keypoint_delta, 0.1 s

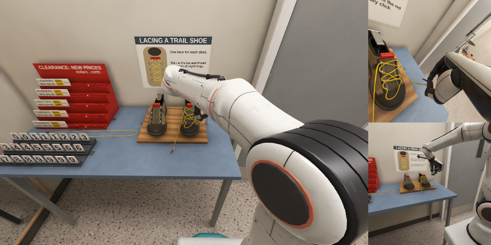R 108 432 570, 13 99 7, 84 -15 52, 0, tips 23 58 154, 26 75 157, 9 64 89, -14 60 80, -31 60 72. Base. Camera 587, 0 63 78, 100 0 0

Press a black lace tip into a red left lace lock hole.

R471494516551492494544487501t505519489i504482488m500500500r500500500l501500500 B500500500
